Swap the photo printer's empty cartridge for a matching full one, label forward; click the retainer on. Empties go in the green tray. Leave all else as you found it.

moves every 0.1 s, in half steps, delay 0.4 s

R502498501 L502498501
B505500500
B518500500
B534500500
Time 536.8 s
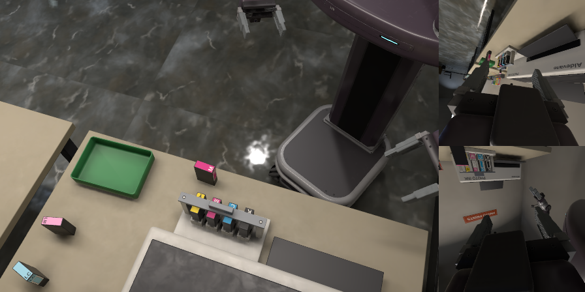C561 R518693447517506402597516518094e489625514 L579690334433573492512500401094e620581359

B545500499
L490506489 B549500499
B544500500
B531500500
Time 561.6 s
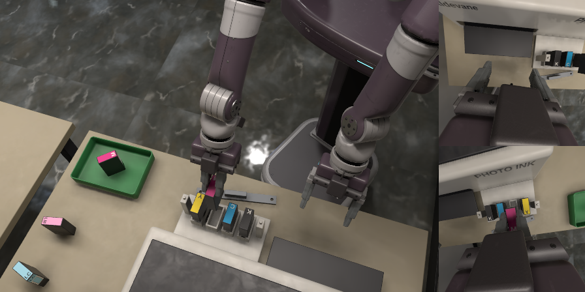C561 R480699333486591461406500535021e511600402 L541698318480590461411500545084e576585364

hold
hold
R498508499
R497516498499500502500
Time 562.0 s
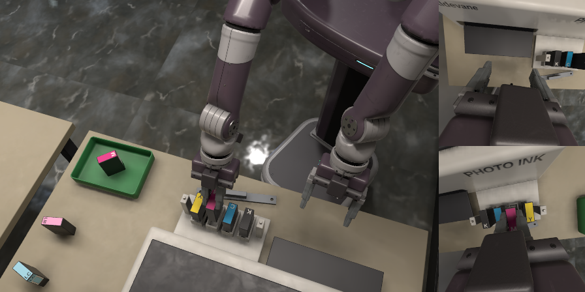C561 R479710331486591461406501534021e509609398 L541698318480590461411500545084e576585364

R496520500
R499520502
R501522503
R502522504
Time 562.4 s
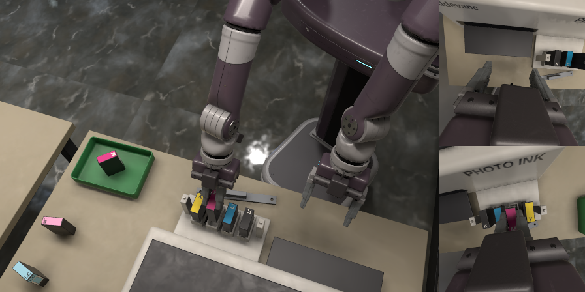C561 R479710331486591461406500534021e509610398 L541698318480590461411500545084e576585364

R501522503
R501526503
R501530503
R501532503
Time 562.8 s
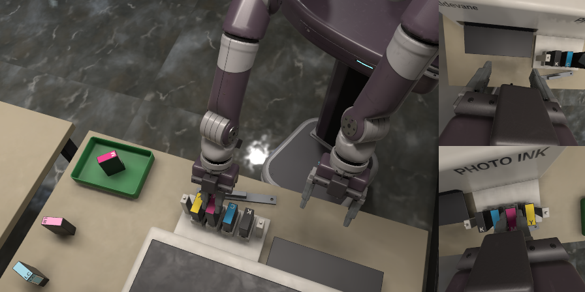C561 R479715330486591461406500534021e509614397 L541698318480590461411500545084e576585364

R501532503
R502528504
R502522504
hold
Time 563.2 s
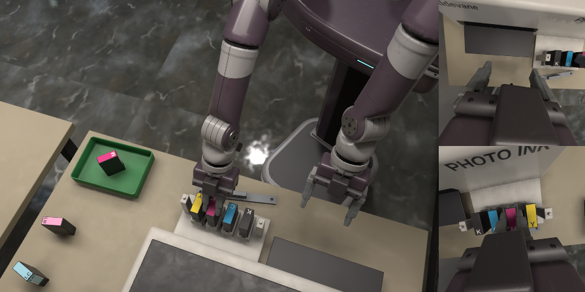C561 R478719330485590460406500534021e508617396 L541698318480590461411500545084e576585364

hold
R502510504
R502500504500500500510
R501498503
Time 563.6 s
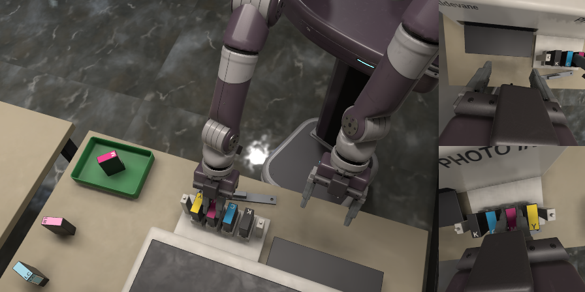C561 R478721330485590460406500534021e508620395 L541698318480590461411500545084e575585364

hold
hold
R504492505 L500498504
R504474505 L486508515499496502500
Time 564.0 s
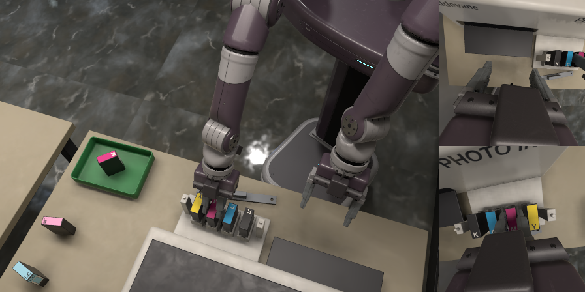C561 R478722330485590460406500534031e508620396 L541698318480590461411500545084e575585364

R500454507 L470520526497492501500
R490442520500502500500 L449532539497490501500
R478438536 L433542550497488501500
R458448556497506501500 L426548557496486502500
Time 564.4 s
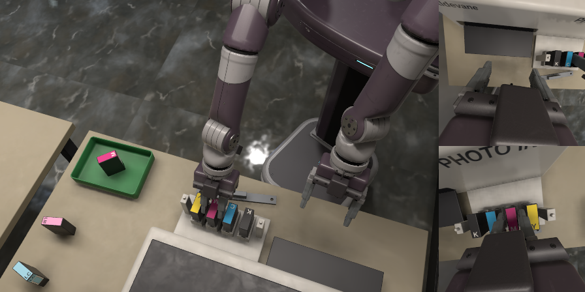C561 R479721330485590460406500534031e508619396 L541698318480590461411500545084e576585364

R437462574497508501500 L423548558496486502500
R429468583497508501500 L423546558496486502500
R427468586494508501500 L423546558496486502500
R428470585494508501500 L426546557496486502500
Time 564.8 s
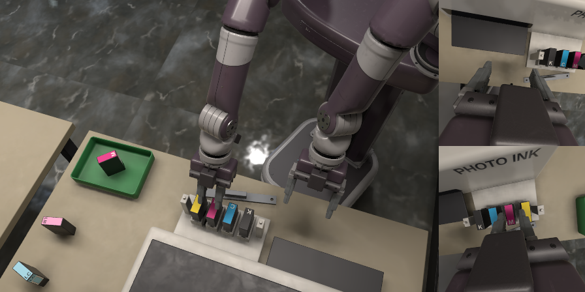C561 R477710333484590460406499535031e508609400 L531705325483589458408500539084e565590367

R428470585496510502540 L426548557496486502500
R428470585498510503540 L425548555496486502500
R432472582497508501540 L429546552496488502500
R445476565497506501540 L445536543496490502500
